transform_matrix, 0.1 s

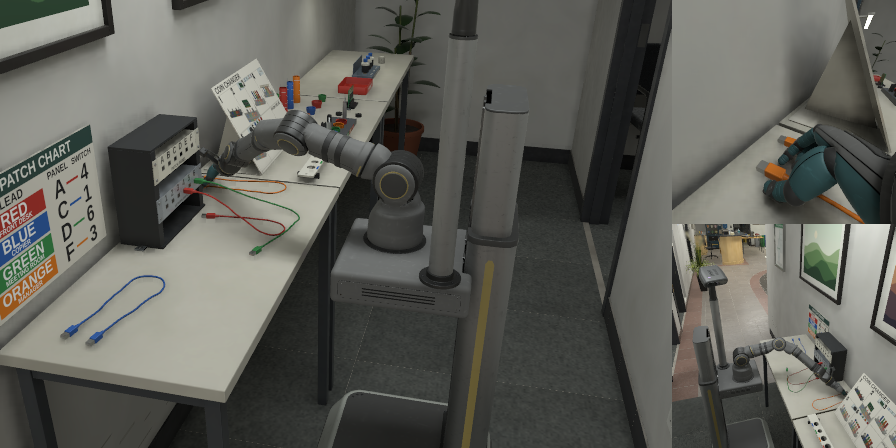R 671 -299 12, 64 10 -76, 15 -99 0, 15, tips 13 20 104, 13 59 105, 5 37 62. Base. Camera -102 1437 797, 19 -88 -44, -98 -22 2
matrix: 0.756 0.154 0.637 0.671 0.116 -0.988 0.101 -0.299 0.644 -0.003 -0.765 0.012; gripper: 0.015; thumb: 0.013 0.020 0.104; index: 0.013 0.059 0.105; middle: 0.005 0.037 0.062
base: 0.000 0.000 0.000

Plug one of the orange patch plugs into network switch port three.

matrix: 0.756 0.153 0.636 0.671 0.116 -0.988 0.101 -0.299 0.644 -0.003 -0.765 0.011; gripper: 0.010; thumb: 0.013 0.025 0.104; index: 0.013 0.055 0.105
